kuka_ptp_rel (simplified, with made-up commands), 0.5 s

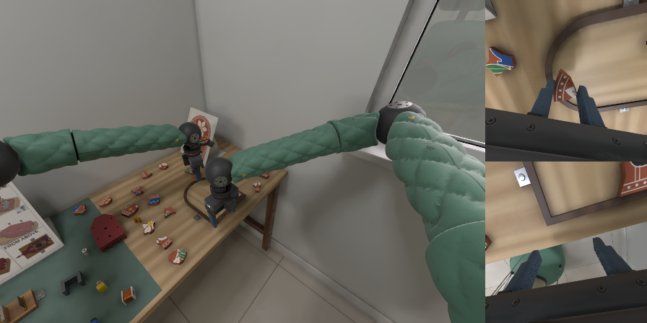R joints 89 33 -108 120 -101 75 51, 606 -26 834, 0 0 -100, 61 -79 1, 81. L joints 87 29 -102 89 -93 77 -13, 840 69 839, 0 0 -100, -96 -28 0, 35. Torso joints 658. Base. Camera 152 -15 1430, 78 -13 -61, -17 -99 0

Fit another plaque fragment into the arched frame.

R: PTP_REL {A1 1.55, A2 -2.26, A3 -1.56, A4 4.47, A5 -0.43, A6 -0.67, A7 -21.99}
L: PTP_REL {A1 -1.09, A2 -1.66, A3 -0.15, A4 -2.74, A5 -0.37, A6 -0.74, A7 -0.89}
L: GRIP(0.3)
SET_torso({t1 -6.8})
